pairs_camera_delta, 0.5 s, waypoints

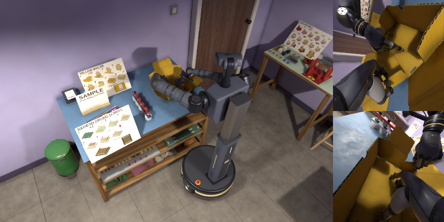R 115 -202 2302, -1 68 74, -96 20 -20, 73, tips 14 -14 121, 19 104 124, 6 44 74, -10 40 66, -21 39 60. L -44 -251 2269, -29 28 92, -89 27 -36, 0, tips 18 -38 106, 19 -51 108, 7 -44 63, -10 -42 56, -22 -42 51. Base. Camera 2397, 0 -67 -74

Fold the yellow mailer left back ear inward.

R: position x=+4 y=+11 z=+15 rotation rx=+0.0 ry=+0.3 rz=-0.6 grip=-15 thumb thumb_x=-1 thumb_y=+7 thumb_z=+1 index index_x=-2 index_y=-13 index_z=+3 middle middle_x=+0 middle_y=+0 middle_z=+0 ring ring_x=+0 ring_y=+0 ring_z=+0 little little_x=+0 little_y=+0 little_z=+0 | L: position x=+29 y=+47 z=-10 rotation rx=+2.1 ry=+2.3 rz=+15.2 thumb thumb_x=+2 thumb_y=-15 thumb_z=-11 index index_x=+4 index_y=+17 index_z=-14 middle middle_x=+0 middle_y=+0 middle_z=+0 ring ring_x=+0 ring_y=-1 ring_z=+0 little little_x=+1 little_y=+1 little_z=+1 | base forward=+0 left=+0 turn_left=+0.0
